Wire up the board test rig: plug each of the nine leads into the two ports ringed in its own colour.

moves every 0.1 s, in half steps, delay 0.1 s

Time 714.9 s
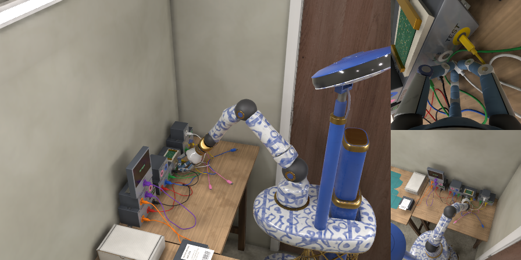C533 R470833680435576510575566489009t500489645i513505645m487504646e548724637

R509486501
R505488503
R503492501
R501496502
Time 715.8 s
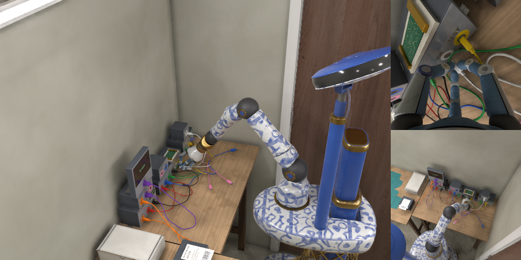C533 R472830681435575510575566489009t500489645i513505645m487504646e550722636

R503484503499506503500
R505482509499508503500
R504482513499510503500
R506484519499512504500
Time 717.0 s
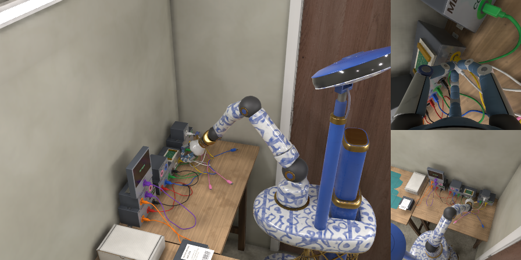C533 R474825691433571521566570472010t500489645i513505646m487505646e553720637

R499508504498504507500
R498510501497502509500
R497512499496502514500
R500510500499504515500
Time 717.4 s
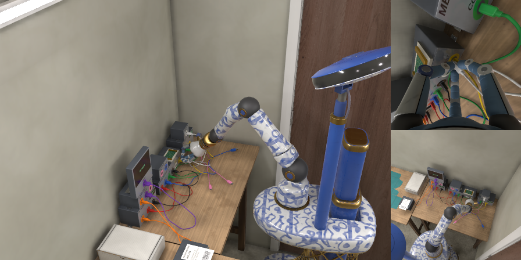C533 R474826692430568521562573469010t500489645i513505646m487505646e551722637

R503508501504504518500
R504508499509504520500i495500498
R504510501509504522500i495500498
R502510499509504522500
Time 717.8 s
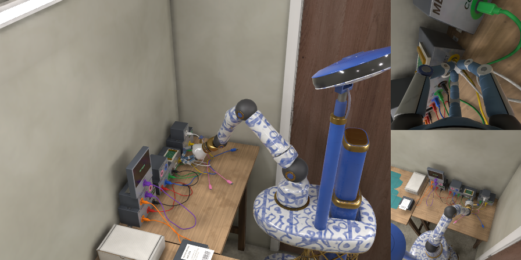C533 R474828692422558525550581470009t500489645i512504646m487503646e548724638

R503508501507502517500
R500506500506502511500
R500504500502500506500
R500504500
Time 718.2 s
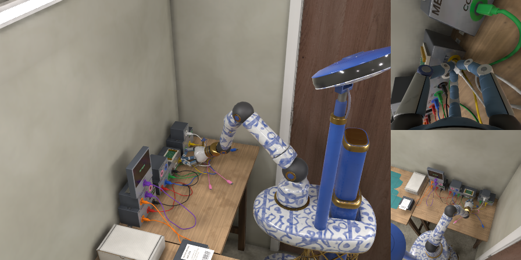C533 R474828692417548529541587473009t500489645i512503645m487503645e545728638

hold
R500502500500500500500
hold
Ri497501499m504501499
Ri499500500m501500500
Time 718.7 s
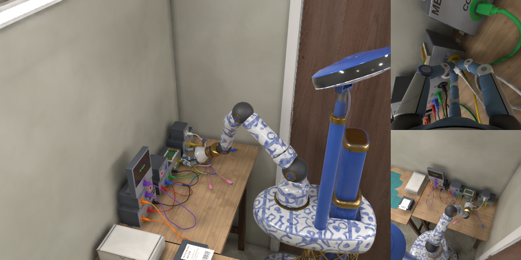C533 R474828692416547529540588474009t500489645i512503645m487503645e545728638

Rt500499500i501500500m499500500
R497500499t500498500i501501500m499501500
Ri501501500
hold
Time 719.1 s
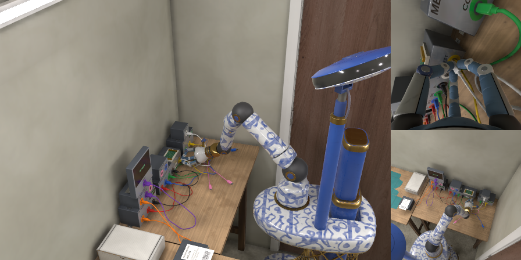C533 R474829692417547529540588473011t500487645i513504646m485502645e545728638

R500500500
hold
hold
R502500499500504500500t500499500i501501500m499501500
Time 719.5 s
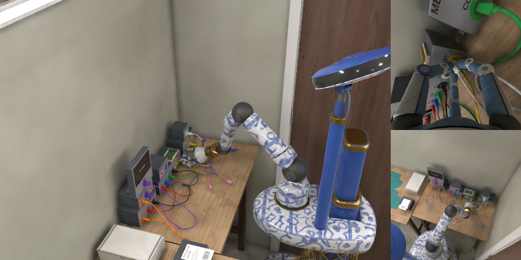C533 R474829692417547529540588473012t500487645i514504646m485503645e545728638

R501500497500506500500t500498500i502501500m498502500
hold
Ri501501500m499501500
Rt500499500i501502500m500501500
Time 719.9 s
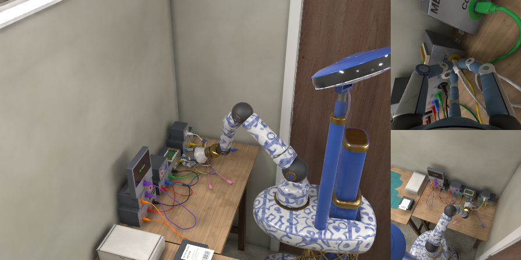C533 R474829692417547531540588472016t500485645i515505646m484504645e544728637

Rt500500502i498502501m503503501
Rt500498501i498502500m502504500
Rt500503499i493499498m507500498
Rt500502500i498500500m503500500
Rt500504499i495498498m504498498
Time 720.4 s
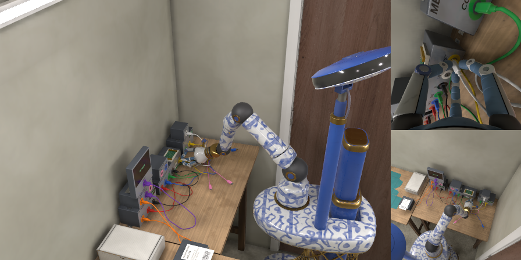C533 R474829692417547531540588472015t500484646i513507646m486508646e544728637

Rt500506497i491495495m509495495
Rt500506497i490495495m509495495
Rt500507496i488494493m512494494
Rt500507497i487494493m512495494
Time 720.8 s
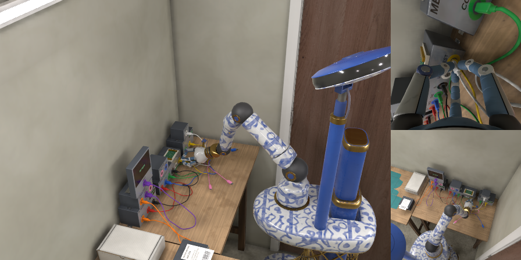C533 R474829692417547531540588472010t500489644i512505645m488506645e544728637

R500498500
Ri487495493
hold
R500498500
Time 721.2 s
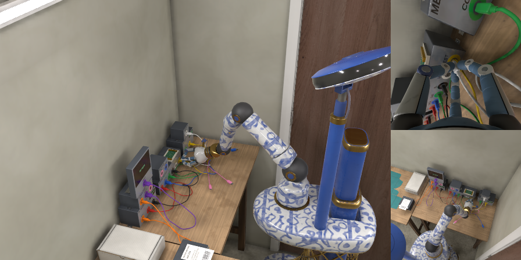C533 R474828692417547531540588472008t500489644i512505645m488505645e544728637

hold
Rm512496494
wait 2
R500502500t500506497i488496494
Rt500504498i491497496m509497496
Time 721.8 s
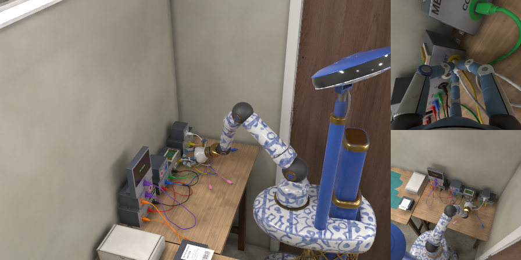C533 R474828692417547531540588472008t500489644i512505645m488505645e544728637

R500502500t500501500i497499499m503499499
Rt500499500i501500500m499500500
Rt500499500i501501500m499501500
Rt500498499i501501499m499501499
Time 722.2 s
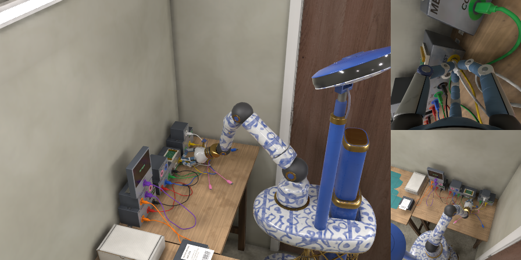C533 R474829692417547531540588472011t500488645i513506646m487506645e544728637

Rt500498500m499501500
Ri501501500
Rm499500500
R502500499
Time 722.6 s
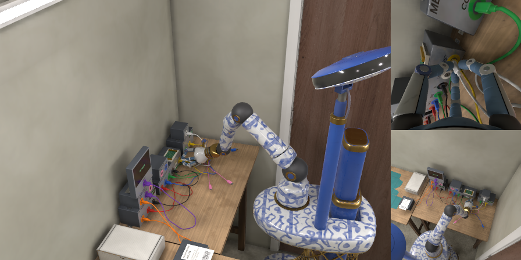C533 R474829692417547531540588472014t500486645i514506645m486507645e544728637

R506498498t500498500
R510498497t500497501i501501501m499501501
R511500494t500496501i501502501m499502501
R513500494
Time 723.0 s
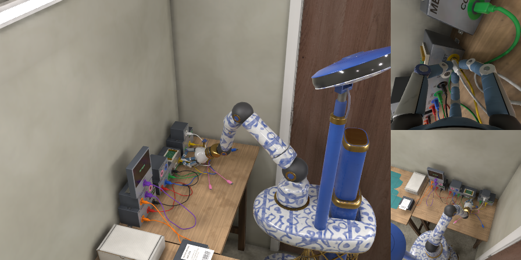C533 R475829691417547531540588472016t500485645i515507646m485507645e545728637

R509500495t500498501i501502500
Ri501501500m499501501
Rt500499501
Rt500501500i499500500m501500500
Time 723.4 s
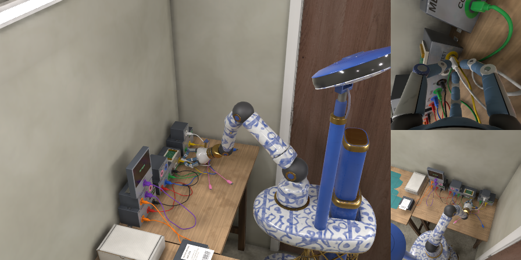C533 R477829690417547531540588472021t500482646i516509646m484509646e545727637

Rt500503499i496498499m504498499
Rt500501500i499500500m501500500
Rt500503499i497498499m504498499
Rt500499501i501501501m499501501
hold
Ri502501501
Rt500502500i499499500m501499500
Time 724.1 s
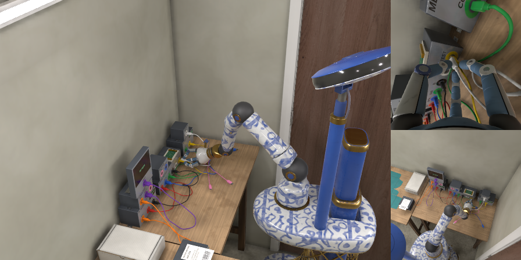C533 R477829690417547531540588472018t500483647i515509647m485509647e545727637

R502500499t500504498i496497498m505497498
R501500497t500503500i498499500m502499500
R501500497t500504500i497498500m504498500
Rt500503501i498499501
Rt500504500i497498500m504498500
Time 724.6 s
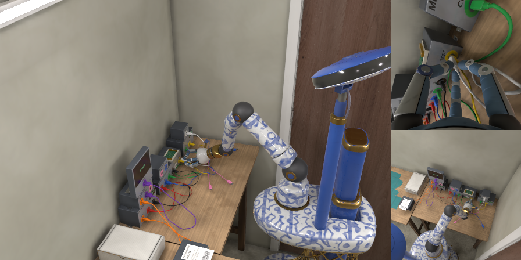C533 R477829690417547531540588472011t500487646i512507646m489507647e545727637

Rt500499500i496498500m504497500
Rt500499500i500499500m504497500
Rm505497500
Ri501500500m505497500
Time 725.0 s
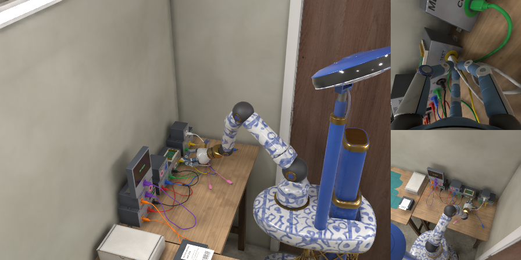C533 R477829690417547531540588472007t500487647i510506647m492504647e545727637

Rm506497500
Rm506497499
Rt500504499i495498498m505497497
Rt500507497i490496495m508495494
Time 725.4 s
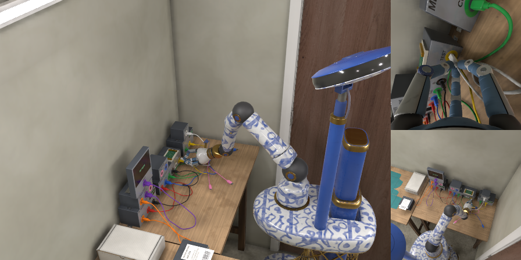C533 R477829690417547531540588472005t500487647i512506647m496502648e545727637

Rt500507497
Ri491496496
hold
hold
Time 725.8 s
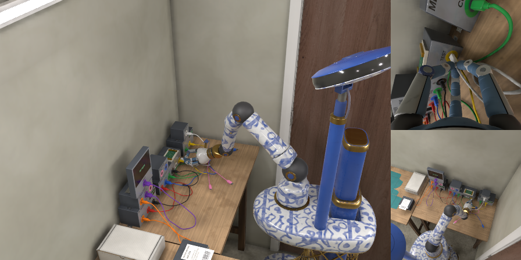C533 R477829690417547531540588472002t500489646i510504646m495501647e545727637

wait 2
R500498500500496500500
R502496499500492500500
R502494499500490500500
R501494497500492500500
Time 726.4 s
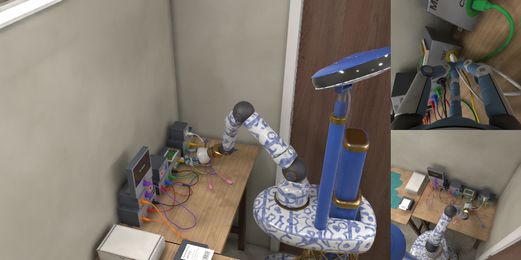C533 R477829690417547529540588474001t500490646i510504646m495501647e546727638

R500496500500494500500t500505498i491497496m510496494
Ri490496495m511496493
R500500500t500506497i489495494m512495492
hold
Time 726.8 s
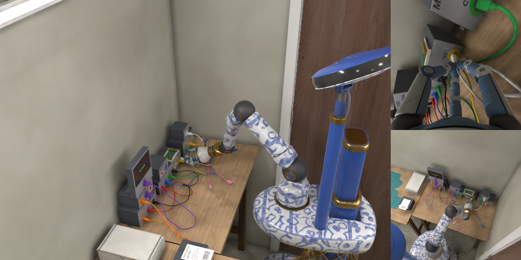C533 R477828690415547525541588475000t500491646i510504646m495501647e547727639

Rm512495493
R502498499
R504494499
R504492499500498500500
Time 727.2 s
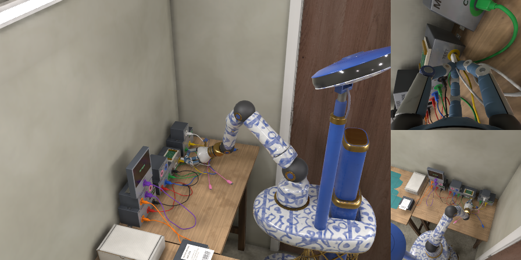C533 R477828689415547525541588475000t500491645i510504646m495501647e547727639

R501490497500494500500
R501492497500492500500
R503492497500494500500
R503496497500496500500
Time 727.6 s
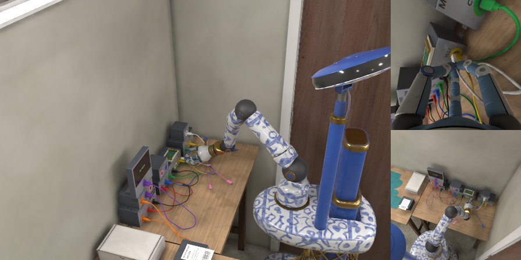C533 R478826689415547522543588477000t500491645i510504646m495501647e548726639

hold
hold
hold
R501498496
R499498492498498501500
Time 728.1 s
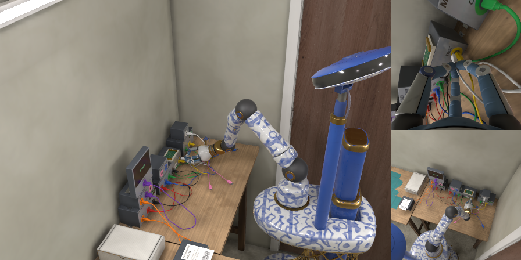C533 R478826688414547521543588478000t500491645i510504646m495501647e549725639

R498498486
R495500485499498503500
R495500483499498503500
R496500482499496503500
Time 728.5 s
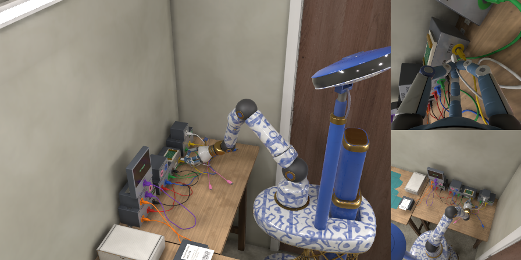C533 R478825686414547519542588477000t500491645i510504646m495501647e549725639

R496502480497496503500
R496504480
R495506483496498501500
R495506483497496503500
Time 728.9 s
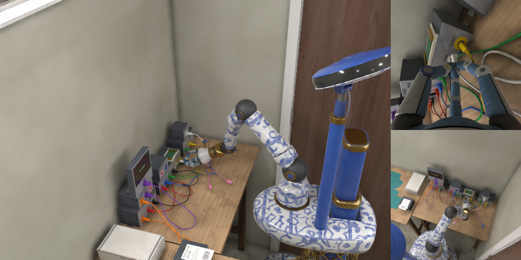C533 R477826682413545517541588477000t500491645i510504646m495501647e548725638

R494508487
R494510489499496503500
R495508491
R498508494498498501500
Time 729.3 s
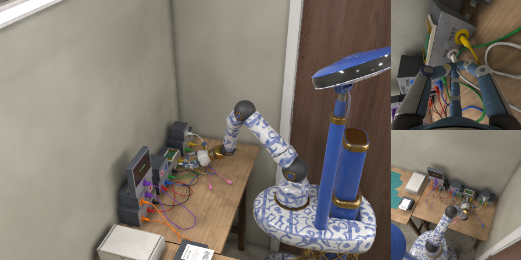C533 R475828679411544514540588476000t500491645i510504646m495501647e547727639

R499508496498498501500
R497508499
R497506499498498501500
hold
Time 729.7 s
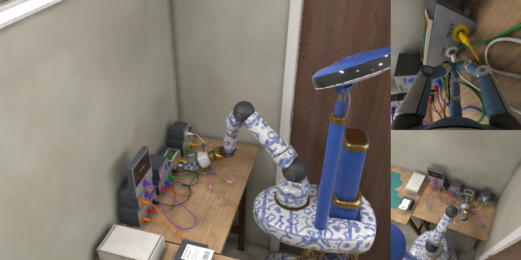C533 R475829678411544512540588476000t500491645i510504646m495501647e546728640

hold
hold
R499500503497502505500
R497502503495502510500
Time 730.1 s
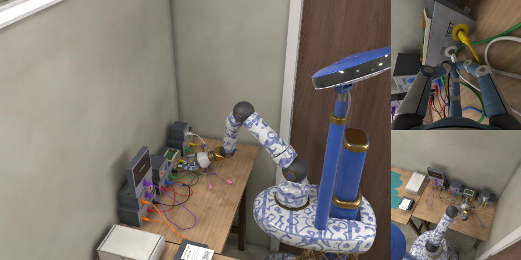C533 R475830678411544511540588475000t500491645i510504646m495501647e546729640

R495504504493502511500
R495504504495500510500
hold
R500502500499500503500
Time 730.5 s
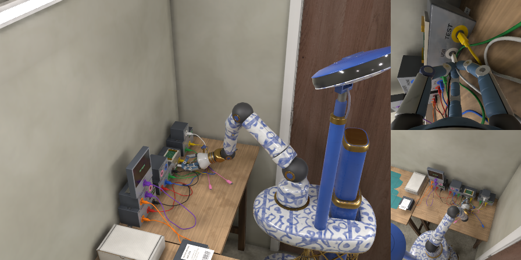C533 R474830679408537511533590472000t500491645i510504646m495501647e545732643

R500500500
hold
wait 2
Rt500510495i484492491m517492489
R497500499t500514492i479489486m522489483
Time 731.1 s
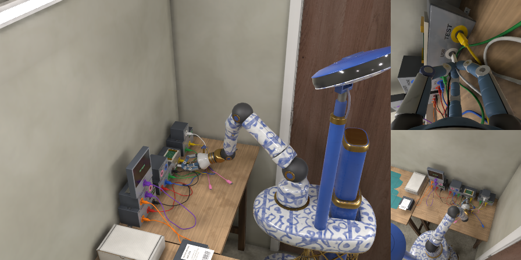C533 R474830679408537511533590471000t500491645i510504646m495501647e545732644

R496500499t500516491i477488484m525488481
R494500502t500519488i473486479m529485476
R494500502t500522486i470484475m532483471
R494502502t500524483i467482470m535481466
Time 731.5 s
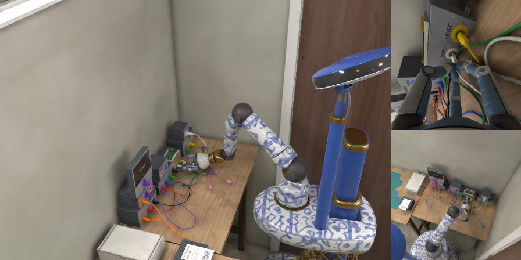C533 R473830679408537511533590471000t500493645i509504646m495501647e545732644

R492502501t500527480i464480465m538479460
R492502502t500529477i462478460m540478455
R492502502
hold
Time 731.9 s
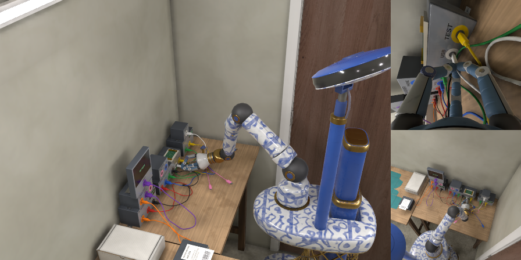C533 R473831679408537510533590471000t500494644i507505646m497503647e545733644

hold
hold
hold
hold
R494500502496500501500
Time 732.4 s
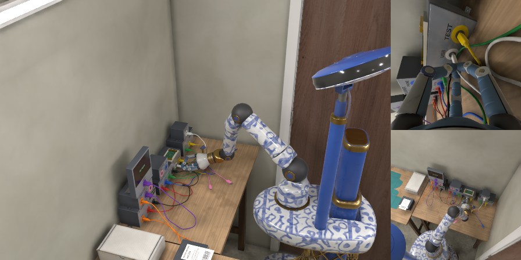C533 R473831679408537510533590471000t500494644i507506646m497503647e544733644

R493500504492500502500
R491500505492500502500
R487500504494500502500
R487500504
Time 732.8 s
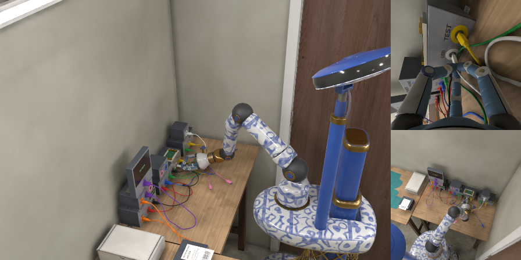C533 R473830679407536509532589468000t500494644i507506646m497503647e545733645

R485500507
hold
hold
hold
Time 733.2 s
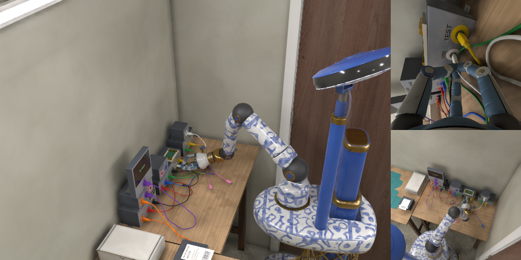C533 R472830679407536508532589467000t500495644i507506646m497504647e545733645

hold
hold
hold
R489502504
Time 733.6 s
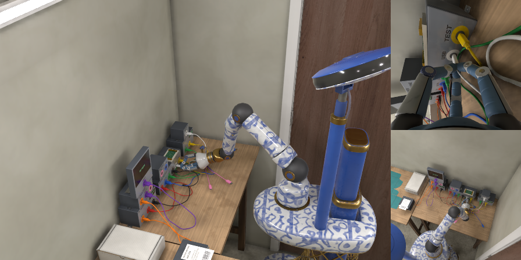C533 R472830679407536508532589467000t500495643i507506646m497504647e545733645

R487502504
R485502505
R483502507
hold
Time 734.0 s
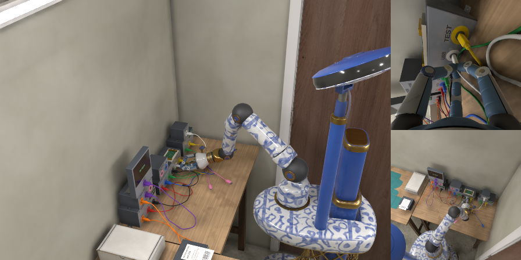C533 R471830679407536508532589467000t500495643i507506646m497504647e545734645

hold
R489500504t500526479i464477461m538476456
R492500502t500518487i472481474m529481470
R494500502t500501498i491493492m507494491
R494500502t500488503i507502500m489505499
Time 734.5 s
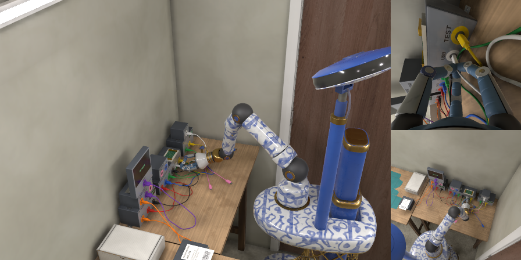C533 R471830679407536508532589467000t500495643i507506646m497504647e545733645

R498500501t500486504i510504501m486506500
R502496499t500484505i512504502m484507501
R509484495t500492502i513504503m485506502
R515472493t500499500i511503502m486505502
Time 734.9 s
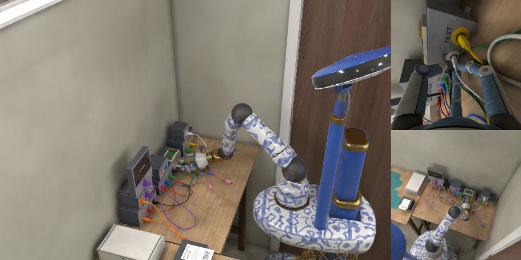C533 R471830680407536509532589467011t500484646i510508644m491507645e545733645

R518460490i507502502m489503501
R517456495i501500501m499500501
R517452495i496499500m505498500
R521446493500498500500t500502499i496499498m502500499
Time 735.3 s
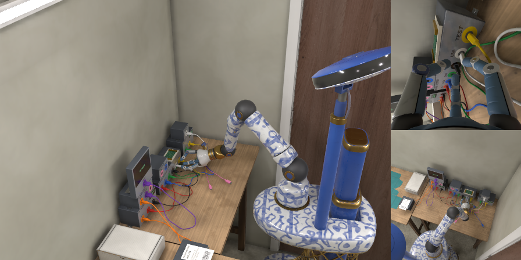C533 R474823678407536509532589467031t500480647i522511647m477512647e549727642

R529450491501492497500t500499500i497500499m503499500
R534460489502482493500
R534470489505464488500
R532478488507450483500
